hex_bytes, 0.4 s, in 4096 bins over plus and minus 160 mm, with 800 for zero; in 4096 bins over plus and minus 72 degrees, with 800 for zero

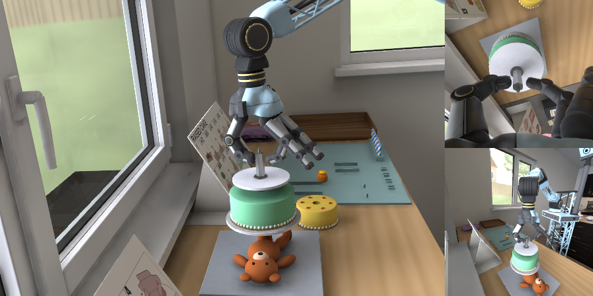R 56 367 1003, 4 100 -3, 86 -5 -51, 26, tips 0 -26 158, 30 125 157, 0 24 160, -30 125 157. Camera 1398, -3 31 95, 100 9 0

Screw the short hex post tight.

7F57FE8028017FD842E568008197F48008008008007A2801800800800
